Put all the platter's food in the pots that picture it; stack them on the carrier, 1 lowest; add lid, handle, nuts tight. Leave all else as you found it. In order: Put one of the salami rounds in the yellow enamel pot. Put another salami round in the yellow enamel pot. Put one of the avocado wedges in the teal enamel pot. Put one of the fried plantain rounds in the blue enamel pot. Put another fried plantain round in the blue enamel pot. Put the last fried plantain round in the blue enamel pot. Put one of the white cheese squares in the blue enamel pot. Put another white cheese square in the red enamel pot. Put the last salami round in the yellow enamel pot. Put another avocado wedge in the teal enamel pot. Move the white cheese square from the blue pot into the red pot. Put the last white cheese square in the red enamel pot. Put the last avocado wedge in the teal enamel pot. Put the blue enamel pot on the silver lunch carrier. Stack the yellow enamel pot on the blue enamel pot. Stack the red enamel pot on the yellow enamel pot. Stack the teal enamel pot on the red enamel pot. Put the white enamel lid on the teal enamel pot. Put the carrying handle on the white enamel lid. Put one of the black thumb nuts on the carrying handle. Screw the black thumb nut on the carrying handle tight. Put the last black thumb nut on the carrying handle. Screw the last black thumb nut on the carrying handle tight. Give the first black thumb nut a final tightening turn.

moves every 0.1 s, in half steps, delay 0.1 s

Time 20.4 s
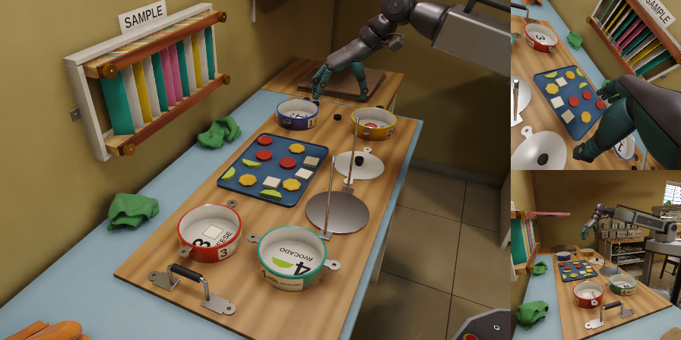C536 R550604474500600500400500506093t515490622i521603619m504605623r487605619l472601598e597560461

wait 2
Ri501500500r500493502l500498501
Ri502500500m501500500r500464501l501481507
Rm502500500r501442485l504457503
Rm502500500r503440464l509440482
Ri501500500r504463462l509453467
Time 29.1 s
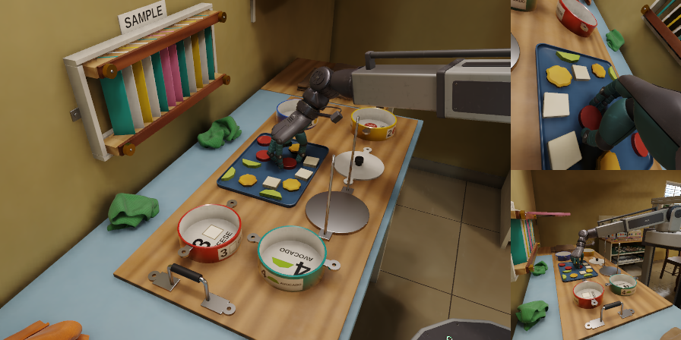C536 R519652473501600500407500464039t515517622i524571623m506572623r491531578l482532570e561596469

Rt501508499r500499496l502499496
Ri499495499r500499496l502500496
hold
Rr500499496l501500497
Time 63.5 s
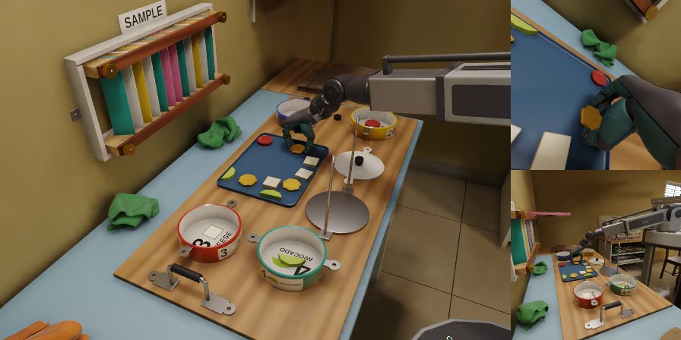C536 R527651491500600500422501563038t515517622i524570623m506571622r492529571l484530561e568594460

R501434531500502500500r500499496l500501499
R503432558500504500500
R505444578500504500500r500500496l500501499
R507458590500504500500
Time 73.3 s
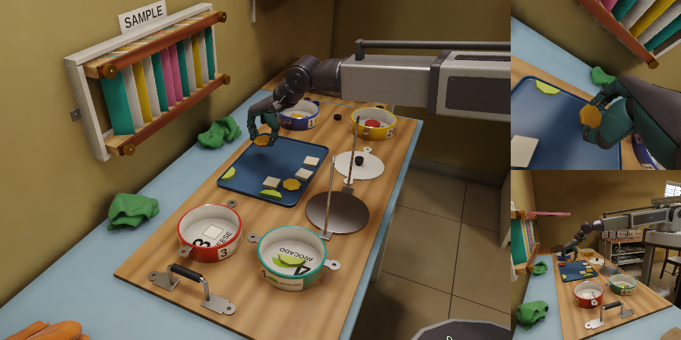C536 R505634480500600500423500564038t516520622i524574623m506574623r492528565l483531557e550581454

R541496592
R541500592500502500500
R541502592500502500500
R541504592
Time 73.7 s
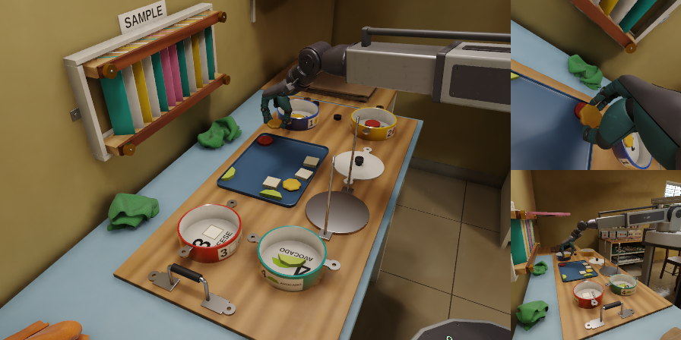C536 R514633501500600499424500566038t516520622i524574623m506574623r492528565l483531557e557580471

R541504592502502499500
R541506592
R542510591500504500500
R541512589
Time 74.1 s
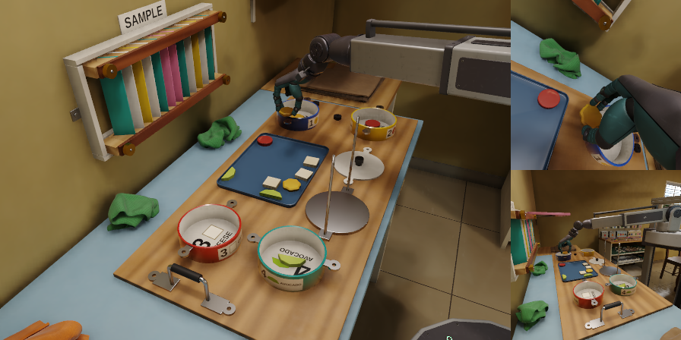C536 R523635521500600500425500566038t516520622i524574623m506574623r492528565l483531557e563582489

R536510580
R530510567502502499500
R519508542
R507502517
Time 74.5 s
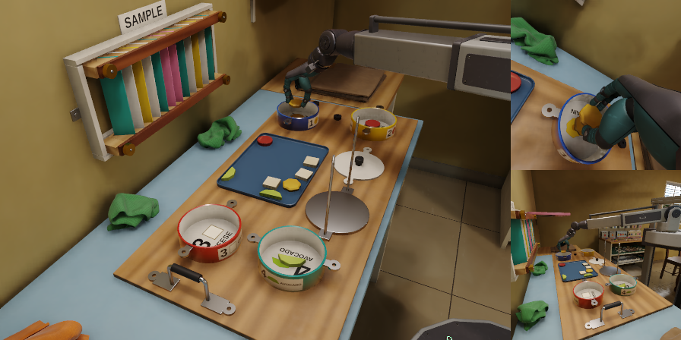C536 R530637536500600499426501568038t516520622i524574623m506574623r492528565l483531557e568583500

hold
hold
hold
hold
hold
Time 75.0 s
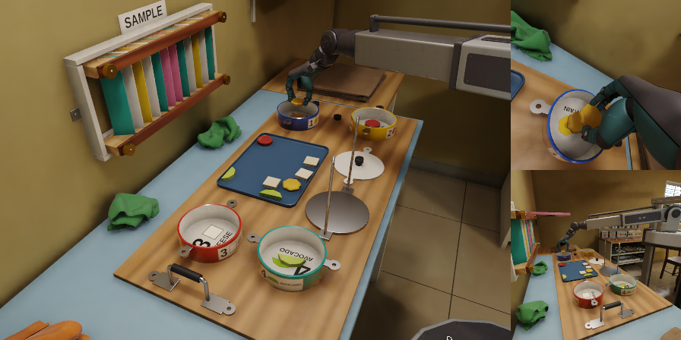C536 R531637538500600500427500568038t516520622i524574623m506574623r492528565l483531557e568584502

R497500497
hold
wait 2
R497520500
R496540498
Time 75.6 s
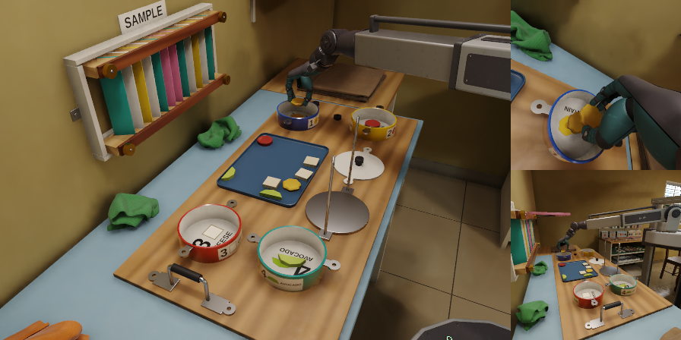C536 R531637538500600500427500568038t516520622i524574623m506574623r492528565l483531557e568584502

R496544498
R499538498
R499530498
R499524498t500506499m500496499l501500500
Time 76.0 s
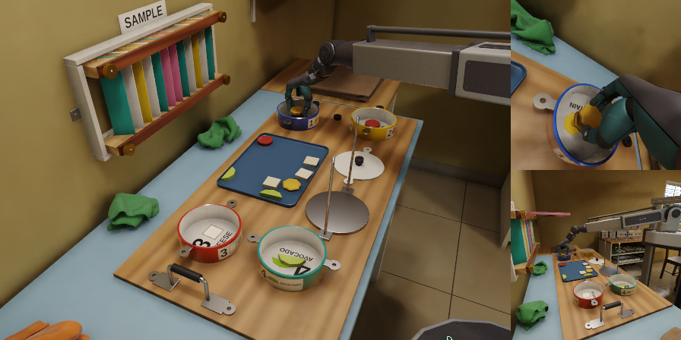C536 R531646538500600500427500568038t516520622i524574623m506574623r492528565l483531557e568591502

R499512498t500502500i500499500m500499500r500500499l501500500
Rt500499500i500501500m500501500r500500501l500500501
Rr500500501l500500501
Ri500501500m500501500r499500500
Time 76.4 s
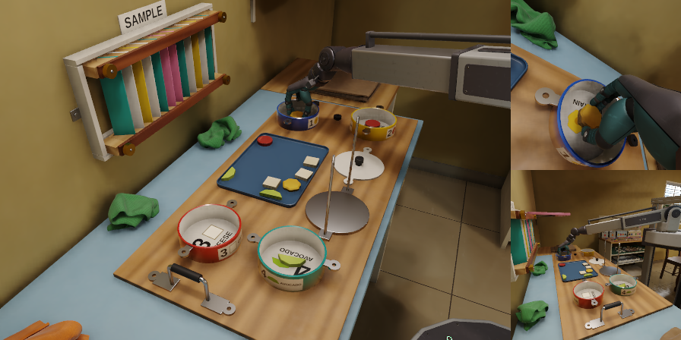C536 R531649538500600500427500568042t516518622i524576623m506575623r492528566l483531557e568594502

Rt500499500i500501500m500501500r500500499
Rt500497500i500503500m500503500
Rt500495500i500505500m500504500r500500503l500500502
Rt500497500r499501505l500499506
Rt499500500r499501505l499501506
Rt500502500i500500499l500500505
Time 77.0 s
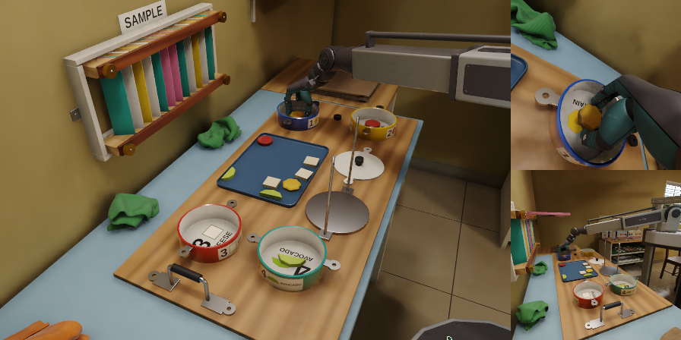C536 R531649538500600500427500568050t515514622i524580623m506579623r492529570l483530561e568594502

Rr500501503l500500505
Rt500501500i500499500r500501503l500500505
Rr500501503
Rr500501503
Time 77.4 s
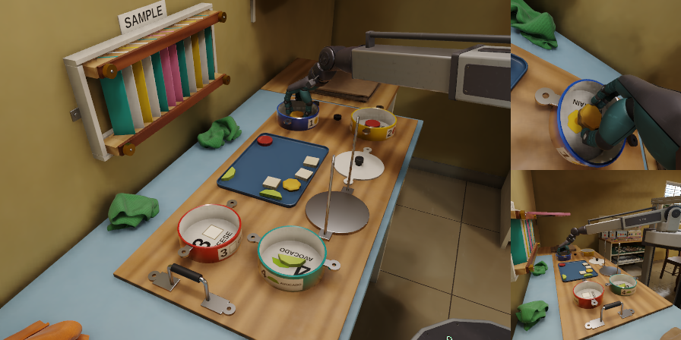C536 R531649538500600500427500568048t515516622i524579623m506579623r492530575l482531567e568594502

Rr500501503l501501502
Rl501501502
Rl500501502
hold
R499496498
R497470497l500501501
